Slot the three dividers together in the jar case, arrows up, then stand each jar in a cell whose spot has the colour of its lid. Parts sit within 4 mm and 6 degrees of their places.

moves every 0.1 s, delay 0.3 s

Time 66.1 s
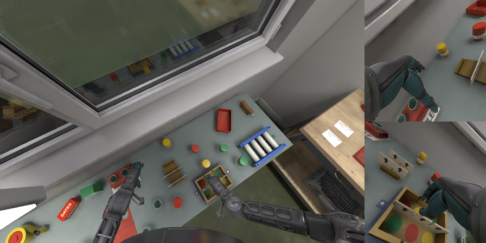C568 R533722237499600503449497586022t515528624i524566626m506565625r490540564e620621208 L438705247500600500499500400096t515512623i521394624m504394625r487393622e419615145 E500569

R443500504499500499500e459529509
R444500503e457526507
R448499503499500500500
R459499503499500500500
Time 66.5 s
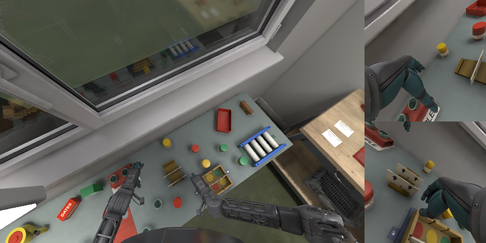C568 R509722239500600501449499586023t515528624i524566626m506566625r490540565e604634211 L438705248500600500500500400096t515512623i521394624m504394625r487393622e419615145 E500569

R471500502
R485500501
R495500500
hold
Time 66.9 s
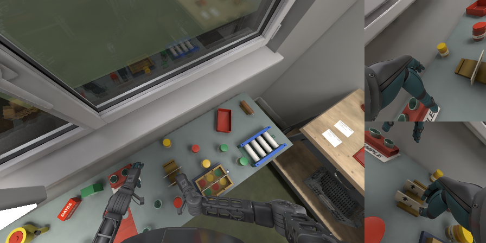C568 R493722240500600500449500586023t515528624i524566626m506566625r490540565e590641212 L438705247500600500500500400096t515512623i521394624m504394625r487393622e419615145 E500569

hold
R500506499t500505500i500494500m500495500
R500512499500499500500
R500516500i500494500m500495500
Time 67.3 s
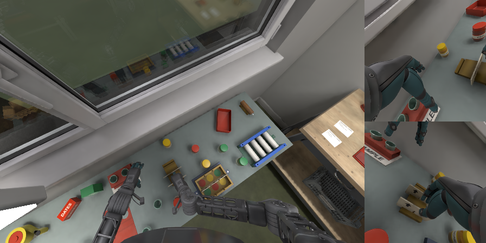C568 R490722240500600500450500586023t515528624i524566626m506566625r490540565e589642212 L438705247500600500499500400096t515512623i521394624m504394625r487393622e419615145 E500569

R500518500t500504500i500493499m500495500
R500519500t500504500i500494500m500495500e494502503
R500516499t500504500i500494500m500495500
R500509501500500501500t500504500i500495500m500495500
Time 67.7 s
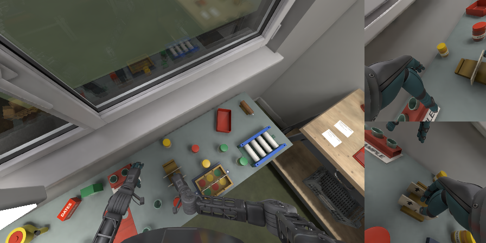C568 R490727240501600500449500586012t515533624i524559626m506560625r490540565e586643212 L438705247500600500499500400096t515512623i521394624m504394625r487393622e419615145 E500569

Rt500504500m500495500
R501501500t500501500m500499500
Rt501505498i499497498m500499498
Rt501509497i498495498m500497498r500500497
